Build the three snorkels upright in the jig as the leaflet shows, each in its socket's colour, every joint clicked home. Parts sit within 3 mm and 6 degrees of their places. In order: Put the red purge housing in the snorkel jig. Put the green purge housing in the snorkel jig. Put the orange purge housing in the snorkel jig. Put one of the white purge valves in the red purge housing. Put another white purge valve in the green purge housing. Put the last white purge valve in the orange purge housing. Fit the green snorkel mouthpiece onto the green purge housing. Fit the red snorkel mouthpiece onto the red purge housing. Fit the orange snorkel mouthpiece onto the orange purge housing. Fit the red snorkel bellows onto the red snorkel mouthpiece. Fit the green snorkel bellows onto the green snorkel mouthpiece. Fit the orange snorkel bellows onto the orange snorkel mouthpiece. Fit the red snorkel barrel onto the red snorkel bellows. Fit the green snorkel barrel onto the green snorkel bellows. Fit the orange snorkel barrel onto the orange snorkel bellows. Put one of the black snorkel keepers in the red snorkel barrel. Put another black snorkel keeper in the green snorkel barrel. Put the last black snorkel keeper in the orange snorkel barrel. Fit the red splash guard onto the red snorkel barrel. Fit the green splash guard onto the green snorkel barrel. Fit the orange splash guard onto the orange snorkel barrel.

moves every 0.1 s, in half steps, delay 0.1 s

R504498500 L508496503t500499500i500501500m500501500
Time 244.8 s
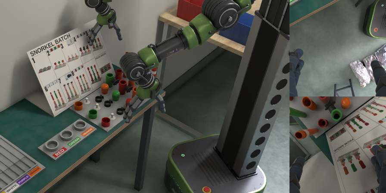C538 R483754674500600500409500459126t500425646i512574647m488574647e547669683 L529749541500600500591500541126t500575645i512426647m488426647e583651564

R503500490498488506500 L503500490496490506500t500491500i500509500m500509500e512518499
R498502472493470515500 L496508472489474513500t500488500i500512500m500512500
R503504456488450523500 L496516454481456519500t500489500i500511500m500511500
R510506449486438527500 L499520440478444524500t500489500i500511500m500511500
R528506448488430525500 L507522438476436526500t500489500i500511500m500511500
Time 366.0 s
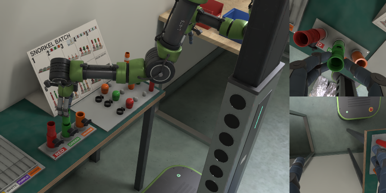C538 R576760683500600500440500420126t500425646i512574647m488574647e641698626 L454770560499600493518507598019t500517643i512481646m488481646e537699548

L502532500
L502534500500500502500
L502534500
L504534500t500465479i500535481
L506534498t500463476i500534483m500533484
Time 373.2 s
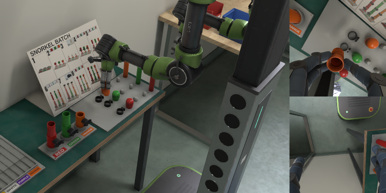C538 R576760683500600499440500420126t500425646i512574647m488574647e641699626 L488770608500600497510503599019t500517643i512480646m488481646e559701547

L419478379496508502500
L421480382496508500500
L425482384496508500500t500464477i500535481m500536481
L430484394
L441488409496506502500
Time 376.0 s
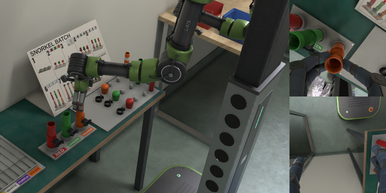C538 R577760683500600499440499420126t500425646i512574647m488574647e641698626 L466775576496600491517509598019t500514641i512478646m488479646e548701550

L504524496t500474486i500528489m500529488
L504518496t500490496i500510497m500511497
L502510496t500501500i500499500m500500501
L502504496t500502500i500498500m500498500
L500498496t500503500i500498500m500498500
L500492498
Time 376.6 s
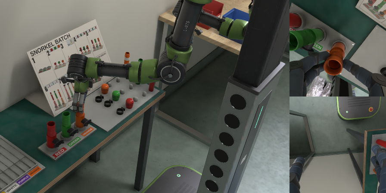C538 R576760683500600500440500420126t500425646i512574647m488574647e641699626 L466776576497600491517509598024t500517641i512475646m488476647e548701550

L502486498
L504468500
L510448505i500501500
L530442526
L556446552502498498500
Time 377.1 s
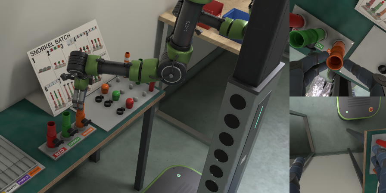C538 R576759683500600500440500420126t500425646i512574647m488574647e641699626 L466771576497600492517509598026t500518641i512475646m488475647e549701550

L582462577m500499500
L595472592504496498500t500503502i500499500
L605482598t500506503
L607486600504496498500t500507504m500499500
L607488600506496498500t500506503
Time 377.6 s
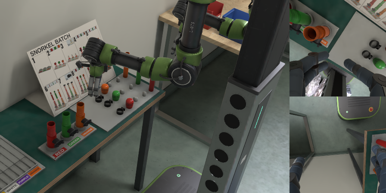C538 R576759683500600500440500420126t500425646i512574647m488574647e641698626 L480765590498600492516508598029t500520642i512475646m488474647e559701548

L607490600
L607490600506498498500t500502501
L606490602506498498500t500502500
L606490602506496498500
L606490602
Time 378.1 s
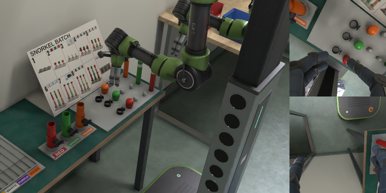C538 R576759683500600500440500420126t500425646i512574647m488574647e641699626 L501763611498600495514505599036t500527645i512474646m488474647e565700541

L606490602504496498500
L606490602504496498500
L606488602506496498500
L606490602
L605490600506498498500
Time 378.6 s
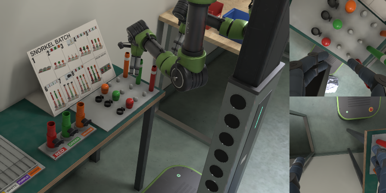C538 R576760683500600500440500420126t500425646i512574647m488574647e641699626 L521761631499600497511503599037t500528645i512474646m488474647e562700539

L603492596504498498500
L594492587504498498500
L581496574504498498500
L558508553504498498500
L538518533
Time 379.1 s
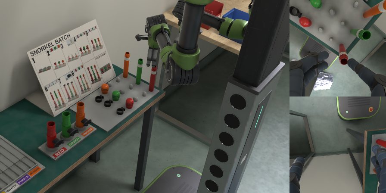C538 R576760683500600499440500420126t500425646i512574647m488574647e641699626 L539760648499600499510501600037t500528645i512474646m488474647e556701546

L519520514
hold
hold
hold
hold
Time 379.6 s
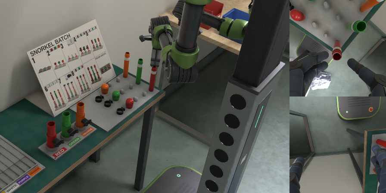C538 R576760683500600499440500420126t500425646i512574647m488574647e641699626 L542763651500600500509500600037t500528645i512474646m488474647e556701548

L500522498t500496500i500503500m500503500
L500546498t500491498i500506499m500508498
L500570498t500498500i500502500m500503500
L500582498t500490497i500508498m500509498
L500588498t500502501i500499501m500498501
L500590498
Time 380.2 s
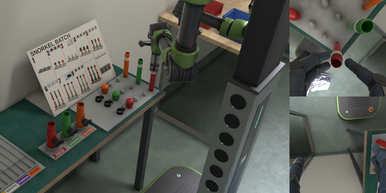C538 R577760683500600499440500420126t500425646i512574647m488574647e641699626 L542771651500600500509500600026t500522644i512479646m488479646e556701550

L500582498
L502568498
L502546498
hold
hold
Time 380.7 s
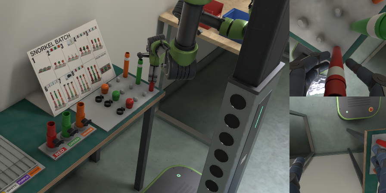C538 R576760683500600499440500420126t500425646i512574647m488574647e641699626 L542785651500600500509500600029t500524645i512477647m488477647e555701553

hold
hold
hold
L500498498t500492500i500508500m500509500
L500496498t500496499i500503499m500503499
Lt500482493i500514495m500515495
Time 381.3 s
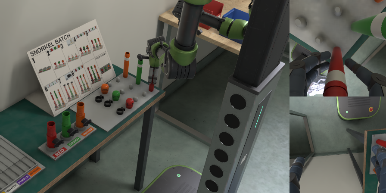C538 R576760683500600499440500420126t500425646i512574647m488574647e641699626 L542787651500600500509500600023t500520645i512480647m488480647e555701554

L500492498t500496500i500505500m500505500
L502472498t500500501i500500501m500501500
L498448496500498500500t500484494i500513496m500514495
L485428481t500468480i500525487m500526487
L465420459500496500500t500462472i500531482m500532482
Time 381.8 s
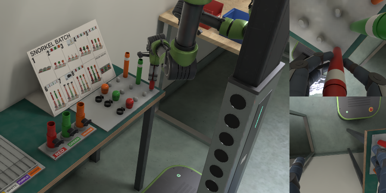C538 R576760683500600499440500420126t500425646i512574647m488574647e641699626 L542783651500600500509500600014t500516644i512484646m488484646e555701553

L441428433498496500500t500465475
L422440414498494500500t500466477i500532482m500535481
L411454401498494500500t500467478i500533482
L406460394498492500500m500536480
L404464392498492502500
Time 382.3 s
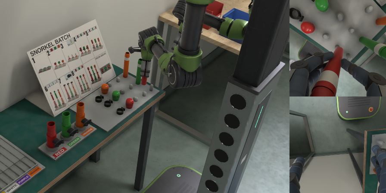C538 R576760683500600499440499420126t500425646i512574647m488574647e641699626 L530771638501600500506500600011t500512642i512484645m488483646e558701542

L404466392498492502500
L404466392498492502500
L404466392498492502500
L402466392498492502500t500468479
L402468392
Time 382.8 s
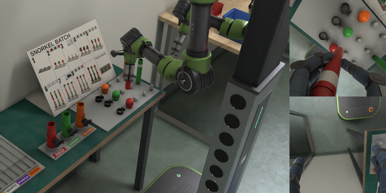C538 R577760683500600499440500420126t500425646i512574647m488574647e641699626 L511764618500600499500501600011t500512642i512485645m488483646e566700536

L402468392496494500500
L402466392496494500500
L400466392496492500500
L400466392496492502500
L400468392496492502500
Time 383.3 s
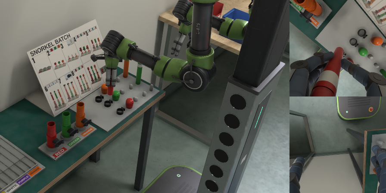C538 R576760683500600499440500420126t500425646i512574647m488574647e641699626 L492758597501600498496502600011t500512642i512485645m488483646e570700541

L400468392496492502500
L402470392496492500500
L400472390498492500500
L400476390498492500500t500468480i500533481m500536479
L398480390496492500500
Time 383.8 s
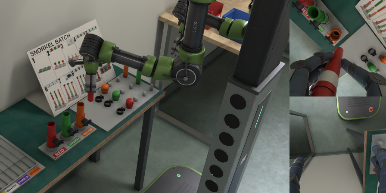C538 R576760683500600499440500420126t500425646i512574647m488574647e641699626 L475753579501600497491503600011t500512642i512485645m488483646e561701548

L400486390496492502500
L400488390496492502500
L402490390
L406490394498494500500
L415492403498494500500t500471484i500530484m500534482
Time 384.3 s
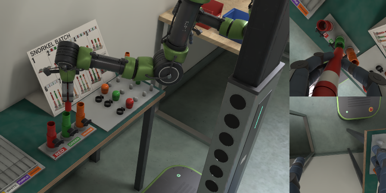C538 R576760683500600499440500420126t500425646i512574647m488574647e641699626 L454750557501600496486504599011t500512642i512485645m488483646e544700548

L428496418498494500500t500468480i500533481m500537478
L450508442m500536479
L471520464
L487520483
hold
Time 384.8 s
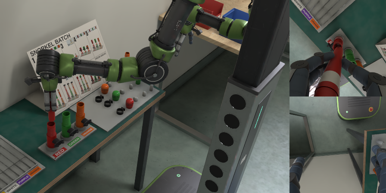C538 R576759683500600500440500420126t500425646i512574647m488574647e641698626 L442752544502600495483505598012t500513642i512485645m488484646e530697544

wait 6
L504498500
hold
hold
L504504504494498500500
L504512506488498499500
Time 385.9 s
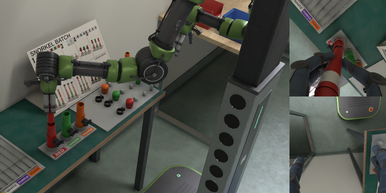C538 R576759683500600500440500420126t500425646i512574647m488574647e641698626 L442753543501600495483505598012t500513642i512485645m488484646e529697544

L504522506488500499500
L504528504
L504534502496500500500t500468481m500536478
L504536500
L502536498
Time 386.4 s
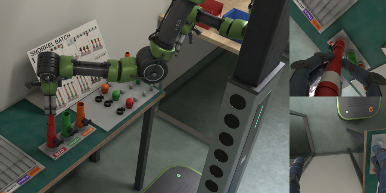C538 R576760683500600500440500420126t500425646i512574647m488574647e641698626 L442757544502599489483511598012t500513643i512485645m488484646e530697545

L502534498
L504534498
Lt500465475i500530484m500533483
hold
hold
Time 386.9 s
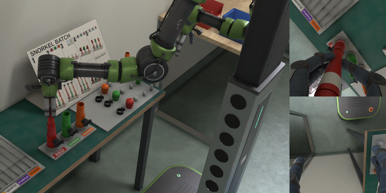C538 R577760683500600499440499420126t500425646i512574647m488574647e641698626 L442759544501599489482511598011t500513642i512486644m488484645e529697545

L506526498
Lt500468479
L508522499t500475486i500525489m500528488
L508514499t500491496i500509497m500510497
L506508498t500501500i500499500m500500501
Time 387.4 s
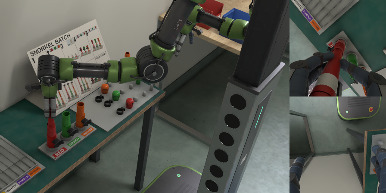C538 R577760683500600499440499420126t500425646i512574647m488574647e641698626 L442760544501599488482512598011t500511640i512485645m488481646e529697545

L504502498t500502500i500499500m500499500
L504498498t500503500i500498500m500499500
L504494498t500501500
L504486498
L504466498m500500499
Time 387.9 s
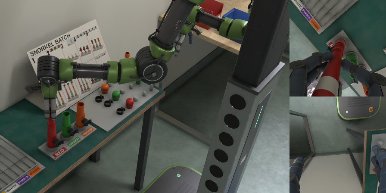C538 R576759683500600500440500420126t500425646i512574647m488574647e641699626 L442761544502599489482511598017t500514641i512482645m488478647e530697545

L502438500
L502404500
L504380504
L518374523500502500500m500501500
L536386547
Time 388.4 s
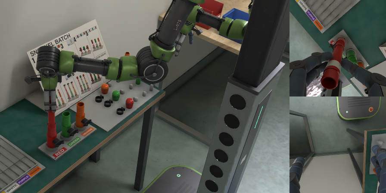C538 R576759683500600500440500420126t500425646i512574647m488574647e641698626 L442751544502599489482511598018t500515641i512481645m488478646e530697545

L560426579502504500500
L576466602504504500500t500501501i500499500m500499500
L589500617504506498500t500505503i500498501
L591516623t500507503i500497501
L593524625504506500500t500507503i500497501
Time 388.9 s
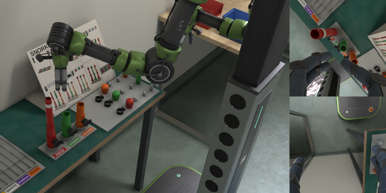C538 R576759683500600500440500420126t500425646i512574647m488574647e641698626 L450735556501599490484510598018t500515641i512481645m488478646e538699548

L593528625t500505502
L593528623506506500500
L593528623t500502501m500500501
L593528623506506500500
L593528625
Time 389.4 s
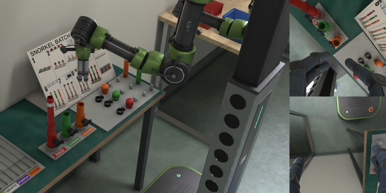C538 R576759683500600500440500420126t500425646i512574647m488574647e641698626 L469740582501600492488508599028t500523645i512478646m488477646e553701549

L593528625506506500500
L593528625
L593528623506506500500
L591528623506506500500
L591530623
